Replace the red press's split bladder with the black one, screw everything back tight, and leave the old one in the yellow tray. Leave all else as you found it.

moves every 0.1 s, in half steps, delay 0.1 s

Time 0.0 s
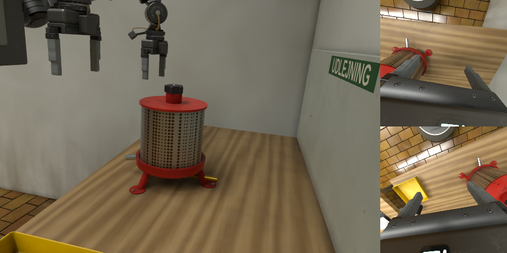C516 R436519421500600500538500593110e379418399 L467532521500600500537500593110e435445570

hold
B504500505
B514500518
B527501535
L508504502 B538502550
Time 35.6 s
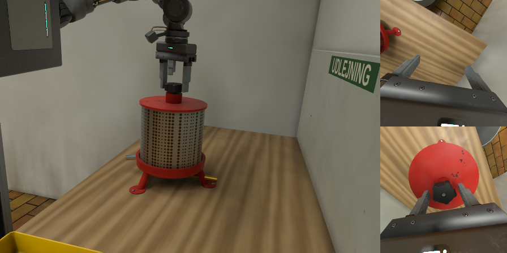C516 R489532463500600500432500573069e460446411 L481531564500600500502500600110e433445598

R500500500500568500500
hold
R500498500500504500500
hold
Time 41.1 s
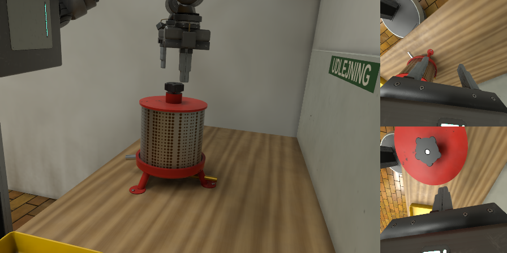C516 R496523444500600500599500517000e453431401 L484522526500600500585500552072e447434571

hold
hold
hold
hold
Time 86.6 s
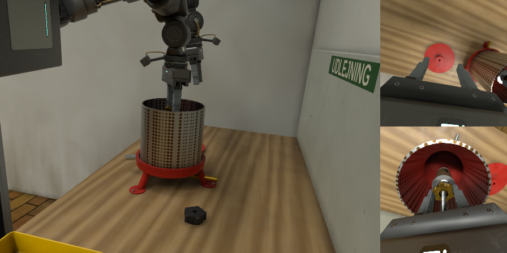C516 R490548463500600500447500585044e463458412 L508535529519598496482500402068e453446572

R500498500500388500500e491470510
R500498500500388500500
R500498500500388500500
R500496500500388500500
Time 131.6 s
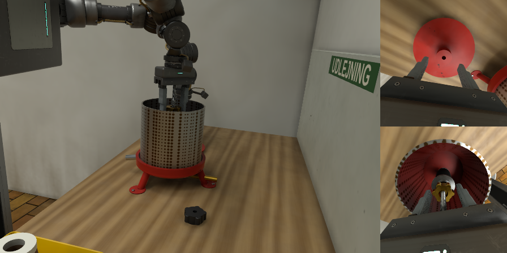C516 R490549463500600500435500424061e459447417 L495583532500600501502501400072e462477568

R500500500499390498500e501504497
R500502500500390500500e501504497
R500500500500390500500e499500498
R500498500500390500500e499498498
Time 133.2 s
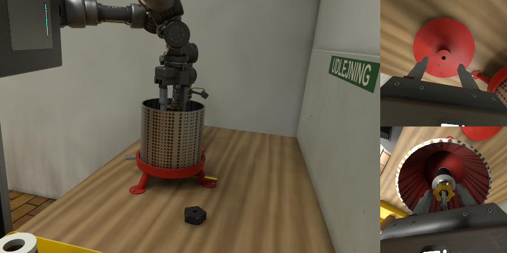C516 R490548463500600500563500577061e458445418 L495583532500600501502501400072e462477568

hold
hold
R500500500500500500460
R498500501500500500460
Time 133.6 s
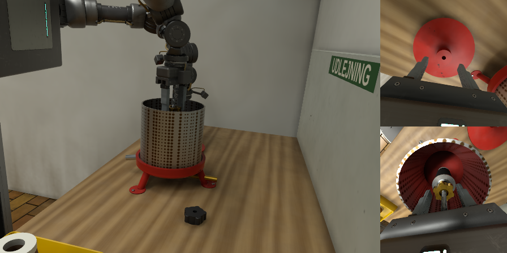C516 R490548463500600500560500580061e458445418 L495583532500600501502501400072e462477568

R498500501500500500460
R500500500500500500460
R499500498500500500490
R499500498500502500490
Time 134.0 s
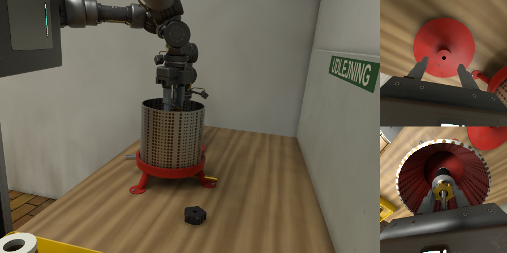C516 R490548463500600500560500580044e458445418 L495583532500600501502501400072e462477568

R499500498500508500490
R499500498500544500500
R499500498500586500500
R499500498500606500500
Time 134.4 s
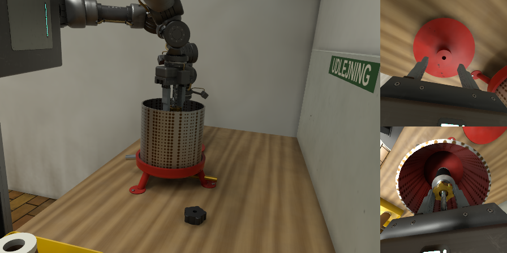C516 R490548463500600500582500558044e459447417 L495583532500600501502501400072e462477568

R499500498500610500500
R499500498500612500500
R499500498500612500500
R499500498500610500500
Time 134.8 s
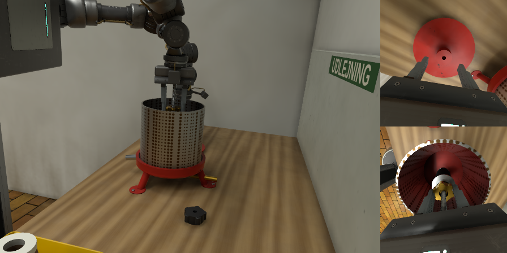C516 R490548463500600500598499481044e461453414 L495583532500600501502501400072e462477568

R499500498500610500500
R499500498500610500500
R499500498500610500500
R499500498500610500500e503510497
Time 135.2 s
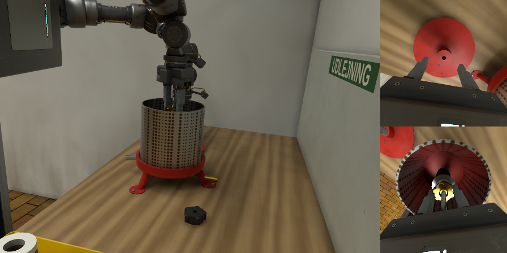C516 R490548463500600499555499416044e463459412 L495583532500600501502501400072e462477568

R499500498500610500500e501504497
R499500498500610500500e499498498
R499500498500612500500e499498498
R499500498500610500500e499498498 L499498498
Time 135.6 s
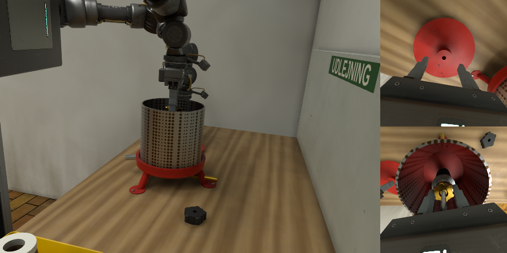C516 R490549463500600499477499403044e463459412 L495583532500600501502501400072e462477568

R499500498500610500500e499498498
R499500498500610500500e499498498
R499500498500610500500e499498498
R499500498500610500500e501502496
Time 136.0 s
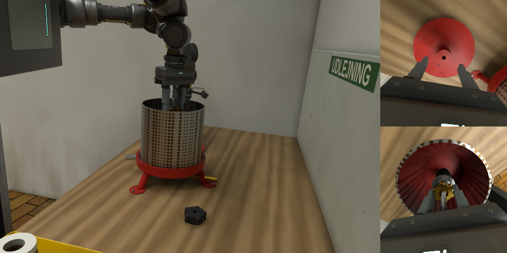C516 R490549463500600499414499449044e463459412 L495583532500600501502501400072e462477568

R499500498500610500500e499498498
R499500498500610500500e501504497
R499500498500610500500e499498498
R499502498500610500500e499498498
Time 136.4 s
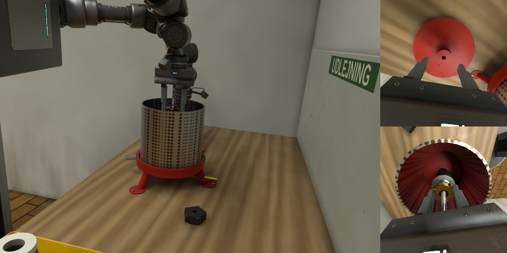C516 R490549463499600500404500527044e464459412 L495583532500600501502501400072e462477568

R499502498500610500500e499496498
R499502498500610500500
R499502498500602500500
R499500498500566500500
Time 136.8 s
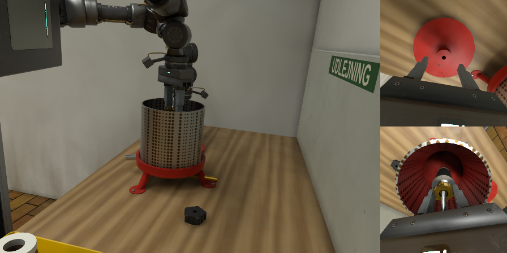C516 R490549463500600500450500587044e464461411 L495583532500600501502501400072e462477568

hold
hold
hold
R499500498500500500517
hold
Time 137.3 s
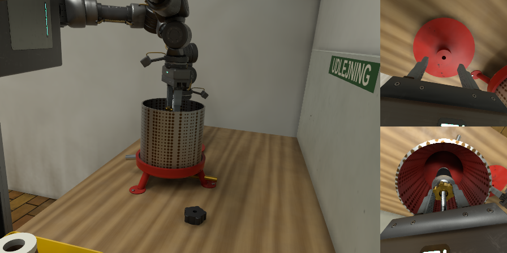C516 R490549463500600500461500592044e464462411 L495583532500600501502501400072e462477568

hold
hold
hold
hold
R498500501500474500500e497488503
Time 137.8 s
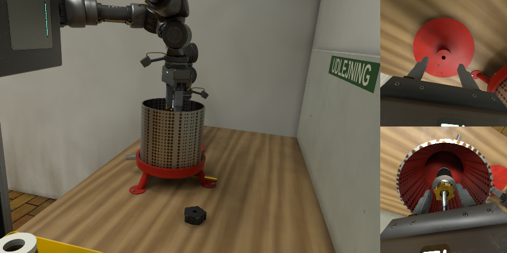C516 R490549463500600500461500592061e464462410 L495583532500600501502501400072e462477568

R498500501500432500500
R500500500500402500500
R500500500500390500500
R500500500500390500500e492470513
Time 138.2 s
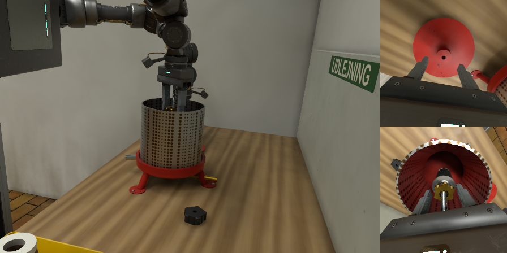C516 R489549463500600500427500569061e463459411 L495583532500600501502501400072e462477568

R500500500500390500500
R500500500500390500500
R500500500500388500500
R500500500500388500500e487470513
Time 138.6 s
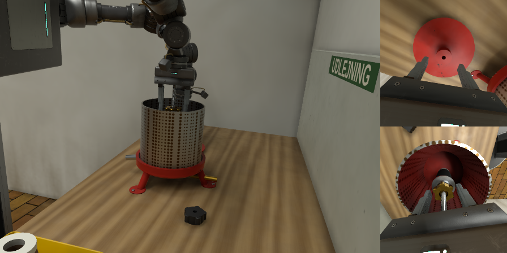C516 R490549463500600499401499485061e461452415 L495583532500600501502501400072e462477568

R500500500502390499500
R500500500500390500500
R500500500500390500500e496490506
R500500500500390500500e501500497
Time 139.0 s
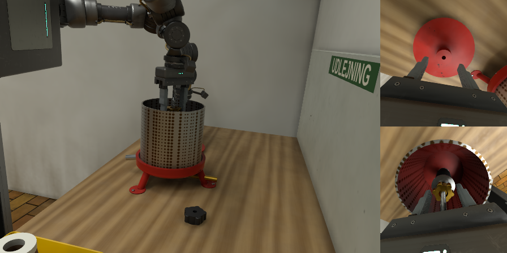C516 R490549463500600499443499418061e459448417 L495583532500600501502501400072e462477568

R499500498500390500500e501500496
R500500500502390499500e497494499
R500500500502390499500e499498498
R500500500499390498500e501502497
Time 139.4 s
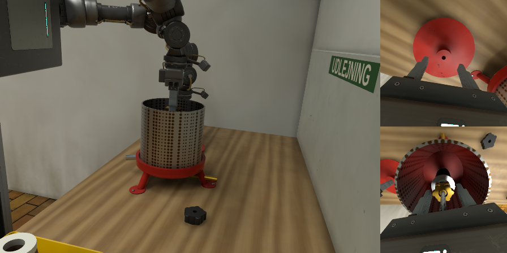C516 R490549463500600500519500402061e459447417 L495583532500600501502501400072e462477568

R500500500499390498500e501502497
R500498500500390500500e501502497
R500498500500390500500
R500500500500388500500e500500500
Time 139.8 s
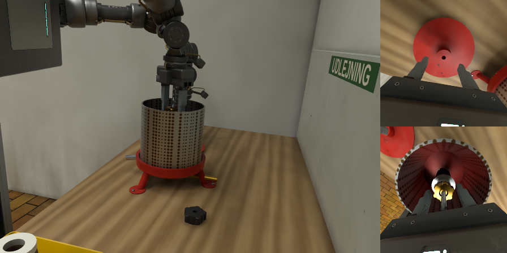C516 R490549463500600500584500446061e459447417 L495583532500600501502501400072e462477568

R499500498500390500500e499498498
R499500498500392500500e499498498
R500498500500390500500e501502497
R500500500500390500500e501504497
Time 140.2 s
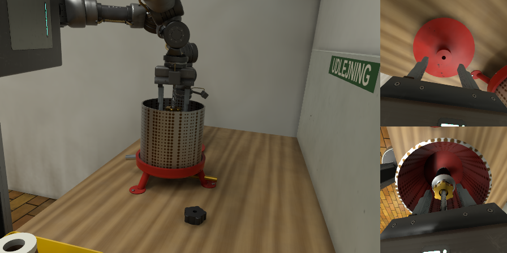C516 R490549463500600500597500523061e459447417 L495583532500600501502501400072e462477568

R500500500500390500500e498498501
R500500500500414500500
R500498500500458500500
R500498500500488500500
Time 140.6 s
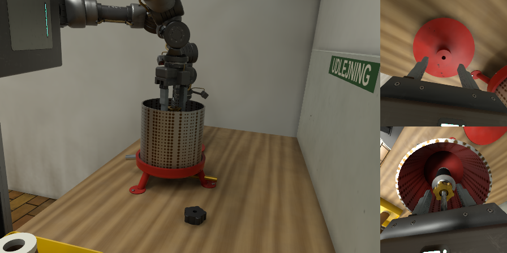C516 R490549463500600500561500579061e459446417 L495583532500600501502501400072e462477568

hold
R500500500
R500500500500502500460
R498500501500500500460
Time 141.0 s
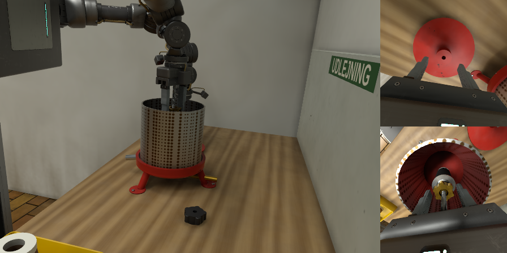C516 R490549463500600500560500580061e459446417 L495583532500600501502501400072e462477568

R498500501500500500460
R500500500500500500460
R499500498500500500460
R499500498500500500490
